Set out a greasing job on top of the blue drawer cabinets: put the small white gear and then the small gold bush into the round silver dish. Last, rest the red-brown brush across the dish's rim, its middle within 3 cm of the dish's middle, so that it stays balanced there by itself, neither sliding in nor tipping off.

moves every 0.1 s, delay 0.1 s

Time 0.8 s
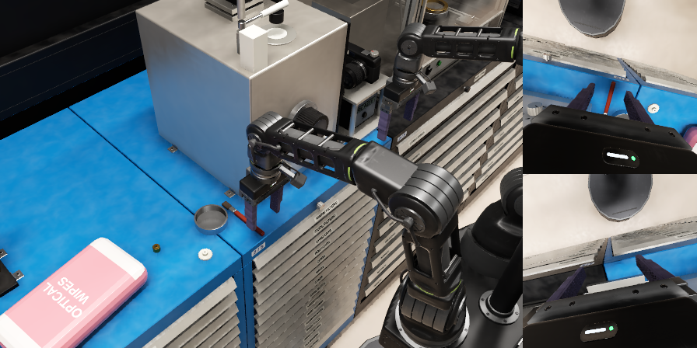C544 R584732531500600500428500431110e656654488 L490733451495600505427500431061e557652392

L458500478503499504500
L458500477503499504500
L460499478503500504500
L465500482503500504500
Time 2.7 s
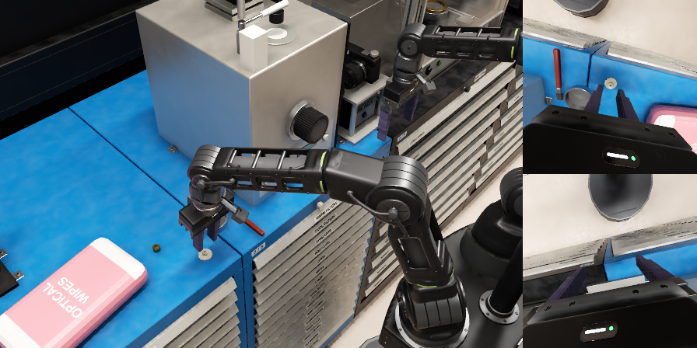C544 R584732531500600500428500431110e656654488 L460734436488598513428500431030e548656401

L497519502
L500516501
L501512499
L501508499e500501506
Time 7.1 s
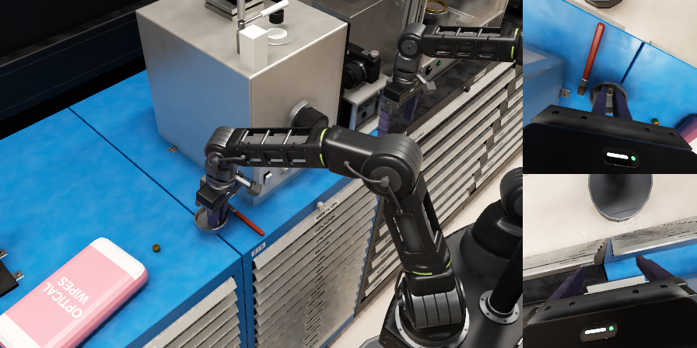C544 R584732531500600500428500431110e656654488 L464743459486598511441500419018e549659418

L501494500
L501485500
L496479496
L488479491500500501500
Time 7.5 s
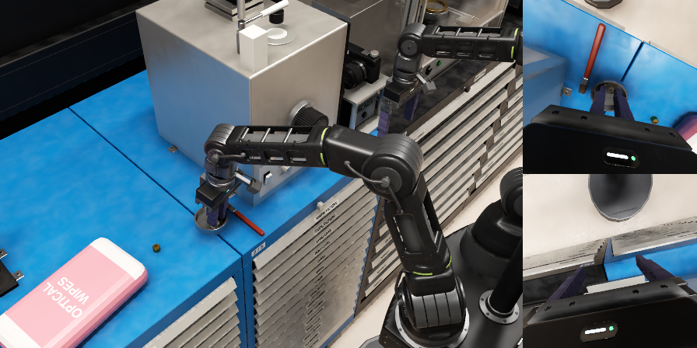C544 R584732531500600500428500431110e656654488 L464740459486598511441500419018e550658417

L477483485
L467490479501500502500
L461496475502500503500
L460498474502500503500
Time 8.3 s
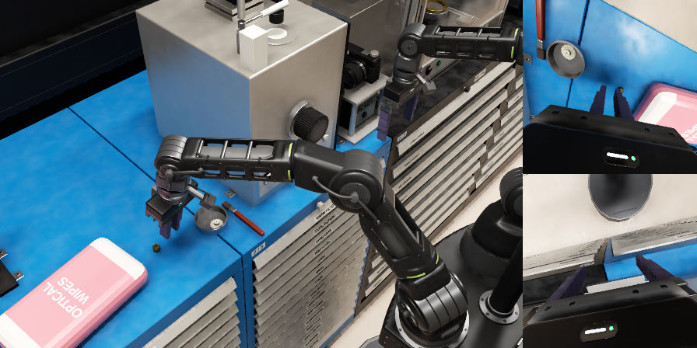C544 R584732531500600500428500431110e656654488 L437733443481597514441500420018e533667416

L489498493501500502500
hold
hold
L501499500
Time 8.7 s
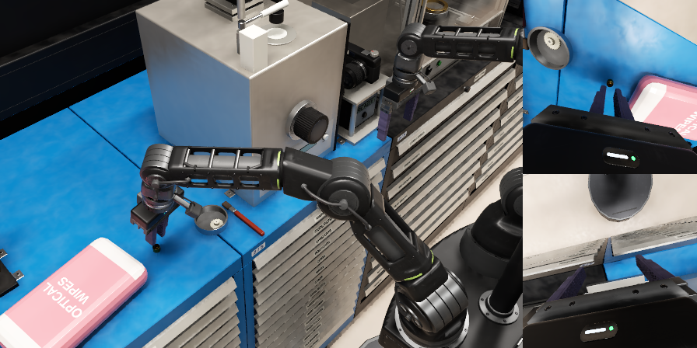C544 R584732531500600500428500431110e656654488 L431733439479597515441500420018e529669415

hold
hold
L501499499
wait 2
L500506500500499500513
L499513501
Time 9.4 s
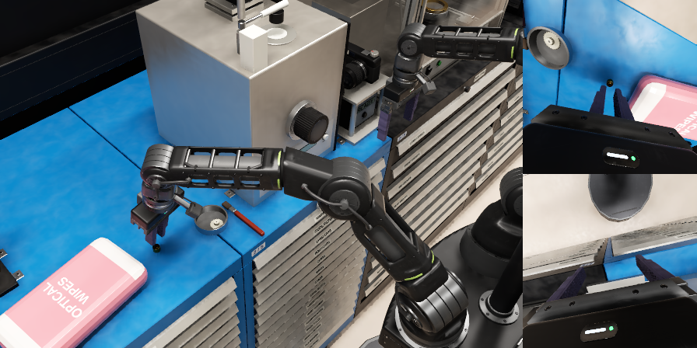C544 R584732531500600500428500431110e656654488 L431733439479597515441500419018e529669415

L500516502e499503507
L500515501
L500514500
L501513499
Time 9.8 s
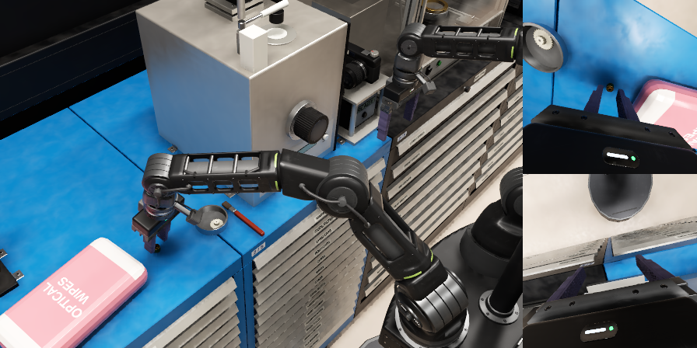C544 R584732531500600500428500431110e656654488 L431741440479597515441500419031e529670417

L501510500
L501506500
L501503499
hold
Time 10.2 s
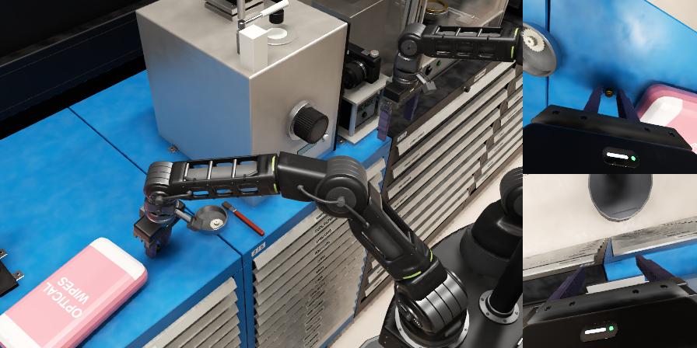C544 R584732531500600500428500431110e656654488 L431745440479597515441500419031e528671418

hold
hold
L501499500500500500468
hold
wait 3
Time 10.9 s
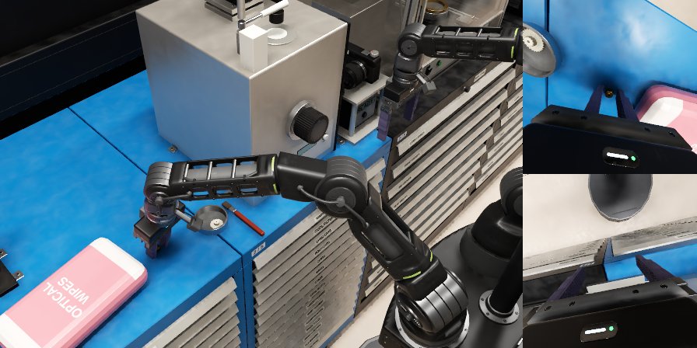C544 R584732531500600500428500431110e656654488 L431745440479597515441500419024e528671418

hold
hold
hold
L502494500
L502485499
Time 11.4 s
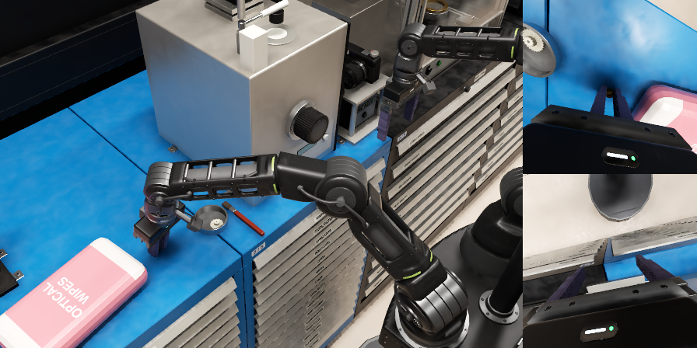C544 R584732531500600500428500431110e656654488 L431745440479597515441500419016e528671418

L505478503
L512477509
L522481517
L531488524
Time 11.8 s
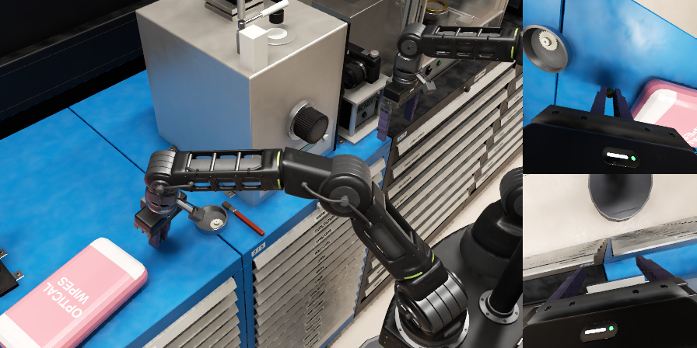C544 R584732531500600500428500431110e656654488 L433737442479597515441500419016e531669417

L536494528
L536498528e526487504
L534499526e523490504
L530499523e519492502
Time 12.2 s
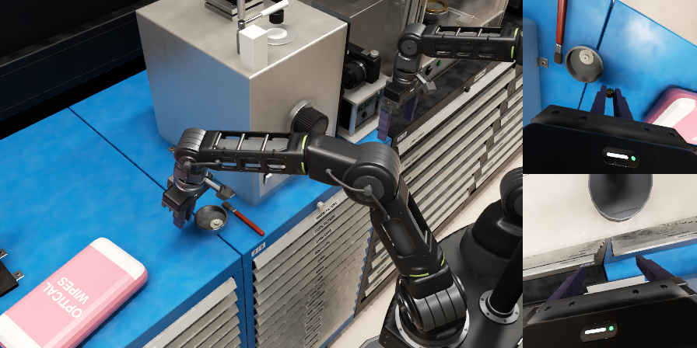C544 R584732531500600500428500431110e656654488 L447734453479596515441500419016e542661417

L524499518e514494501
L517499513e509496501
L510500507e505498501
L505500502e502500501
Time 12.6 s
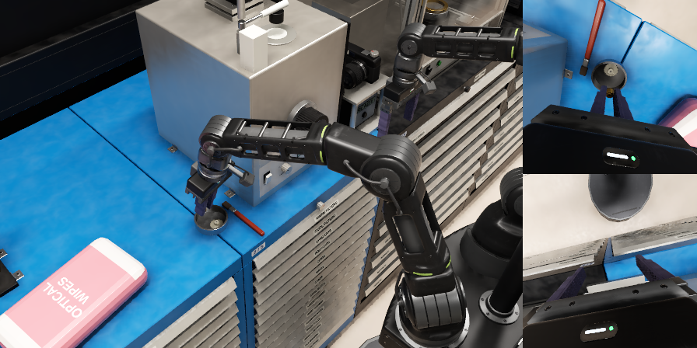C544 R584732531500600500428500431110e656654488 L458734462479597515441499419016e549658417

hold
hold
hold
hold
L501508499
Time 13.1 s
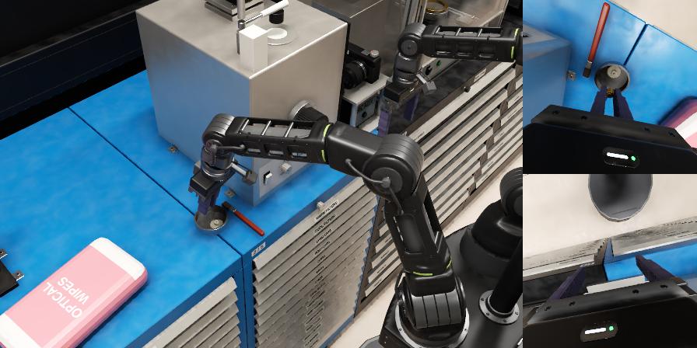C544 R584732531500600500428500431110e656654488 L459734462479597515441500419016e550658417

L501517498
L500518498
L500515499
L501511500
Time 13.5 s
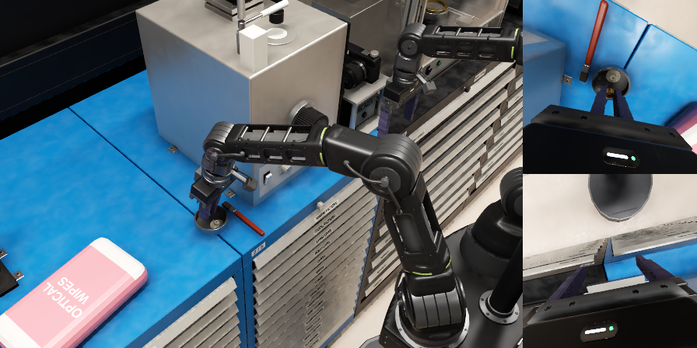C544 R584732531500600500428500431110e656654488 L459740462479597515441500419016e549659418

L501508500
L501504499
hold
hold
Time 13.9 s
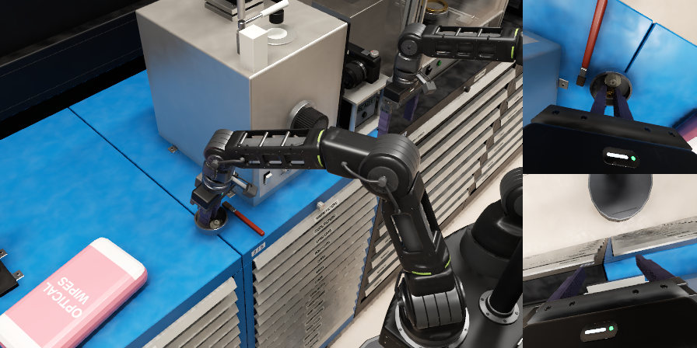C544 R584732531500600500428500431110e656654488 L459744462479597515441500419016e549659419

L501499499500500500510
L501499499500500500505
hold
hold
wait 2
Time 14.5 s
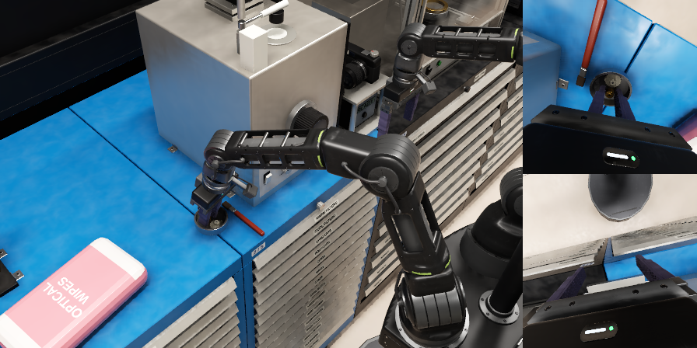C544 R584732531500600500428500431110e656654488 L459744462479597515441500419021e549659418

L501494499
L501485499
L506477498500501500500
L514475496500502499500
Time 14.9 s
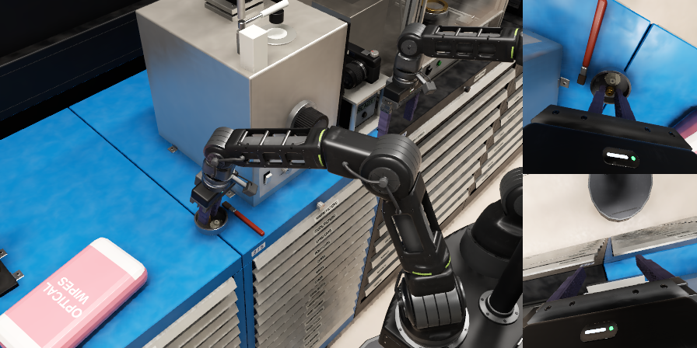C544 R584732531500600500428500431110e656654488 L459741462479597515441500419021e549659418

L526481492499504498500e515490483
L538490487497508497500
L543496488496510497500
L541500494497509497500
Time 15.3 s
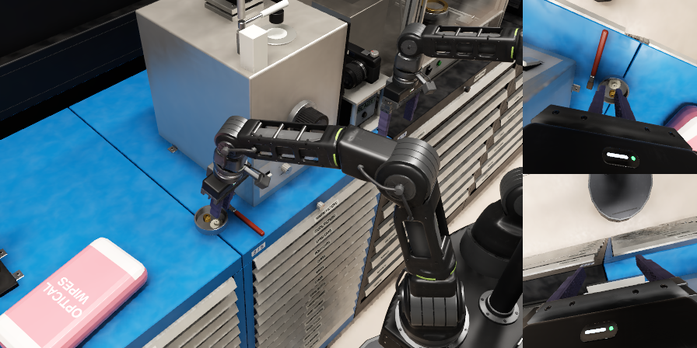C544 R584732531500600500428500431110e656654488 L469733459482597515436500424021e555654409

L535501499498507497500
L525500501498505497500
L516500500
L507500499499501499500
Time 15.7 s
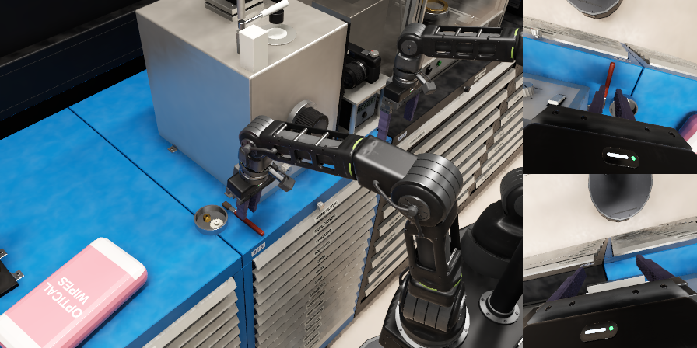C544 R584732531500600500428500431110e656654488 L483733458487598514428500431021e559652398

hold
L501499500
hold
L501499499
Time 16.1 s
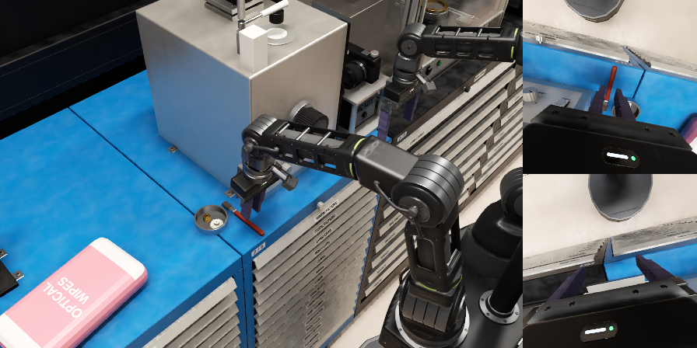C544 R584732531500600500428500431110e656654488 L485733458488598513427500432021e559652397

hold
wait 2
L498507501500499500505
L496515503
L496517503
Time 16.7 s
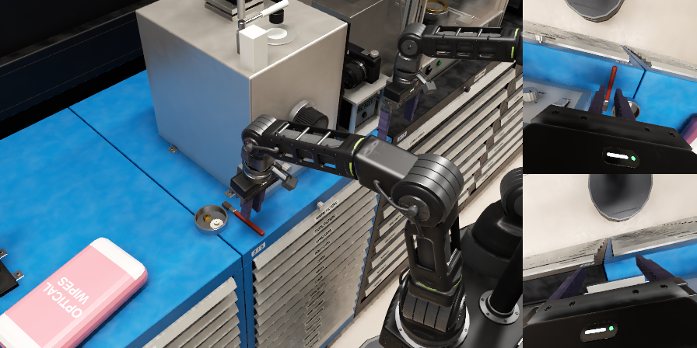C544 R584732531500600500428500431110e656654488 L485735458488599513427500431021e559652399

L498516501
L499514500
L500511500
L501508500
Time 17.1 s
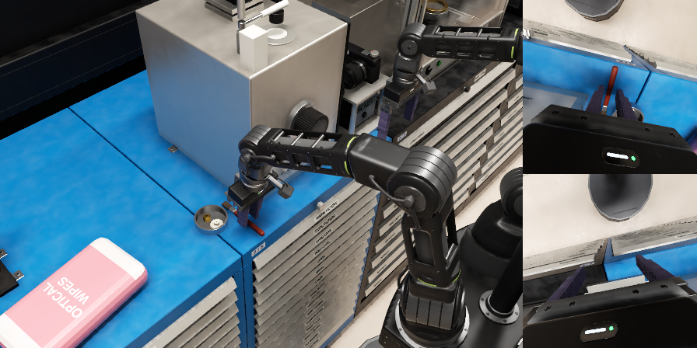C544 R584732531500600500428500431110e656654488 L483742459488599512428500431026e558653403

L501506500
L501503499
hold
hold
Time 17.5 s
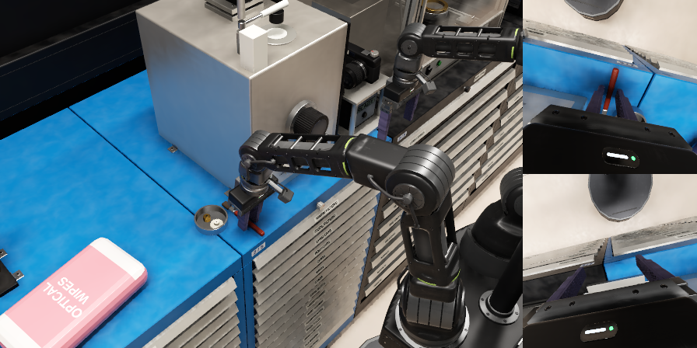C544 R584732531500600500428500431110e656654488 L483745459488599512427500431026e557653404

hold
L500499499500500500473
hold
L501499500
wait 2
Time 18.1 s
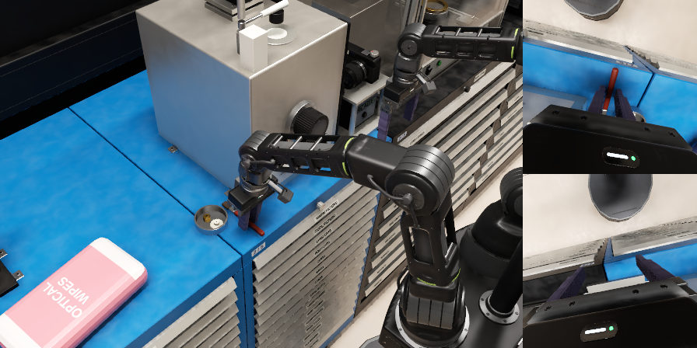C544 R584732531500600500428500431110e656654488 L483745459488599512427500431018e557653404

hold
hold
hold
L501494499
L501483499
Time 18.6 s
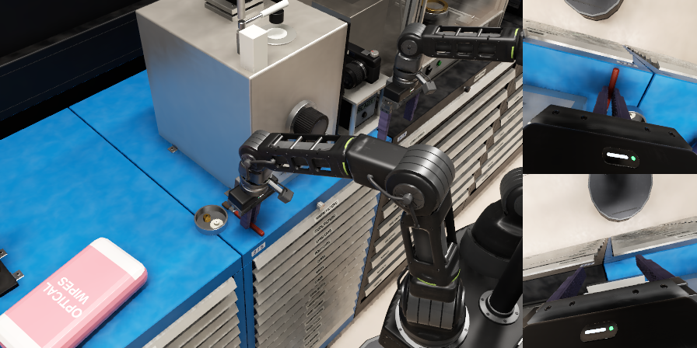C544 R584732531500600500428500431110e656654488 L483745459488599512427500431011e557653404

L495474496e502499496
L485470491e498500501
L475476490500500500500e492503510
L465489492
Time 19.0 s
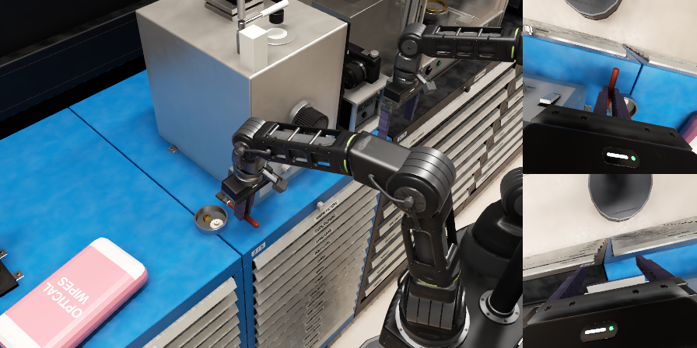C544 R584732531500600500428500431110e656654488 L478734457488598513427500431011e557653403

L465498496
L474500500500501501500
L486499502
L495499501
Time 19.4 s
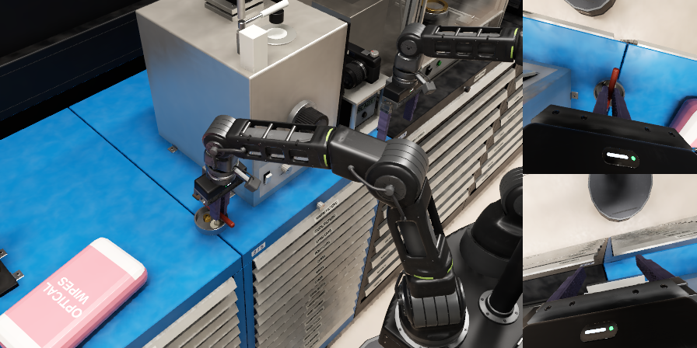C544 R583732531500600500428500431110e656654488 L465733456489599512427500432011e550656412

hold
hold
hold
hold
L501505499
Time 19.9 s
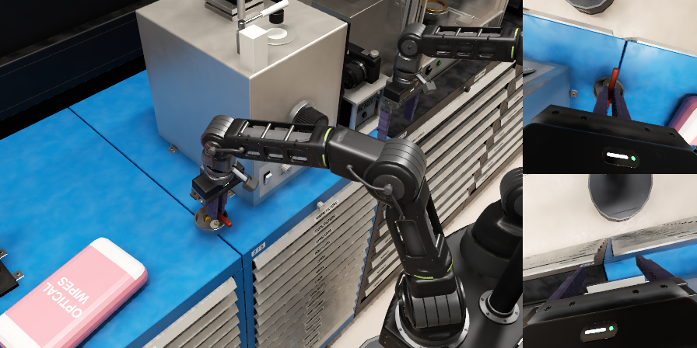C544 R584732531500600500428500431110e656654488 L465733456488598512427500432011e550657413

L501512500
L501513500
L501510499
L501507499
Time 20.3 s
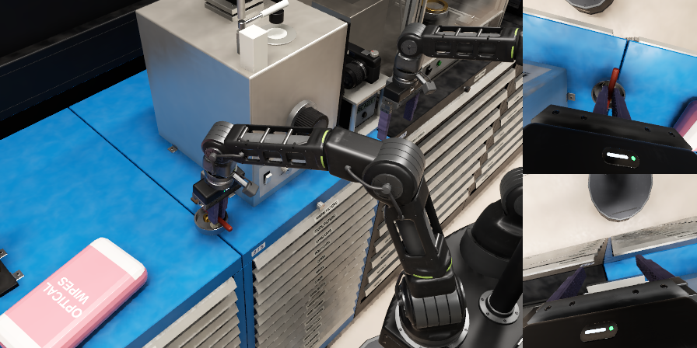C544 R584732531500600500428500431110e656654488 L465738457488599512427500432011e549657414

L501505499
hold
hold
hold
L500499500500500500519
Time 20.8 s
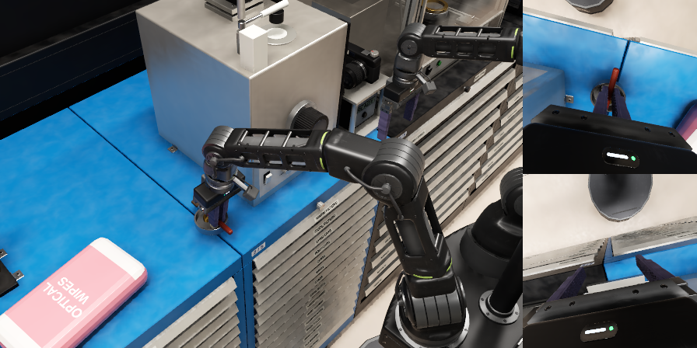C544 R584732531500600500428500431110e656654488 L465740456488598512427500432011e549657414

hold
hold
hold
hold
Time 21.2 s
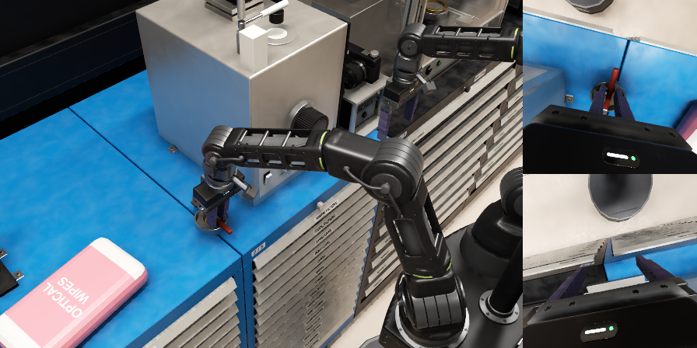C544 R584732531500600500428500431110e656654488 L465740457488599512427500432024e549658414

hold
L501494499
L502483498
L506473495
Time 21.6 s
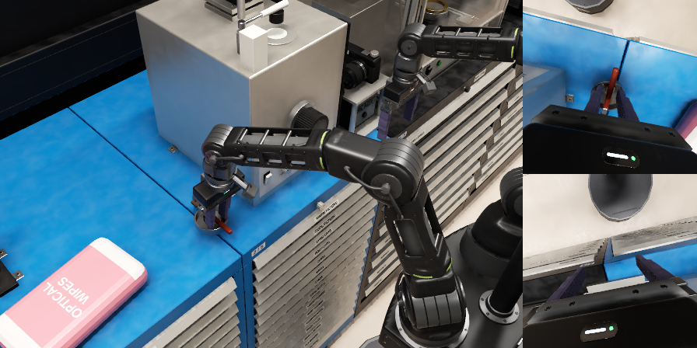C544 R584732531500600500428500431110e656654488 L465738456488599512427500432030e549657414

L512467488
L516466483e512492476
L518469481e512493472
L517475483e508495472
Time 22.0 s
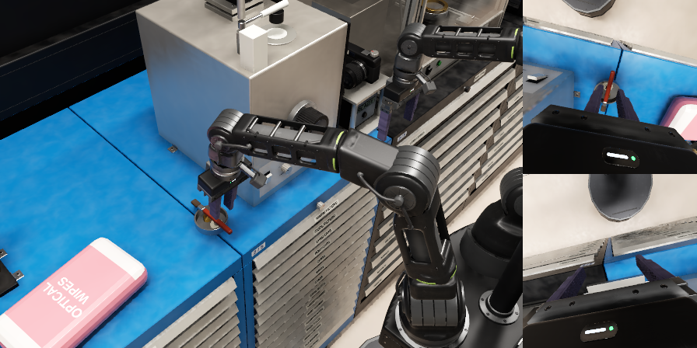C544 R584732531500600500428500431110e656654488 L470724451487598513427500432030e553654405

L513483487
L508490492
L504496496
hold
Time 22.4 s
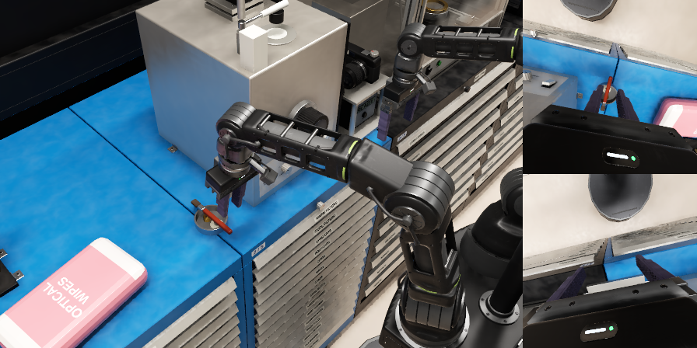C544 R584732531500600500428500431110e656654488 L474717447488598513427500432030e555653395

hold
hold
hold
hold
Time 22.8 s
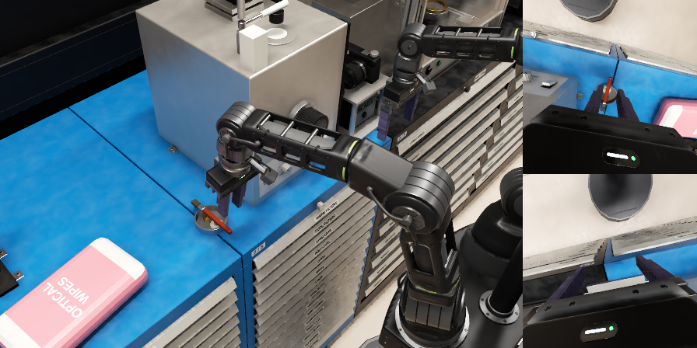C544 R584732531500600500428500431110e656654488 L474717447488598512427500432030e555653395

hold
hold
hold
hold
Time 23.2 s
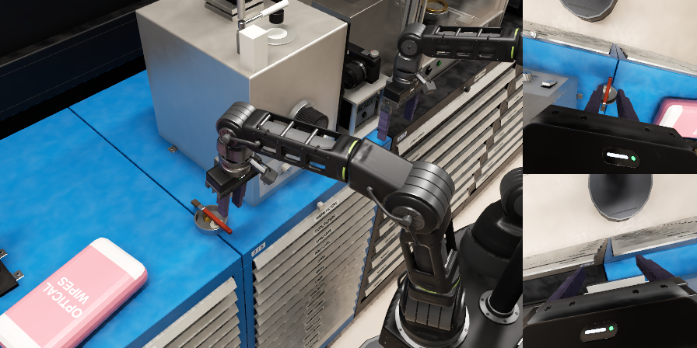C544 R584732531500600500428500431110e656654488 L474717447488598512427500432030e555653395

done
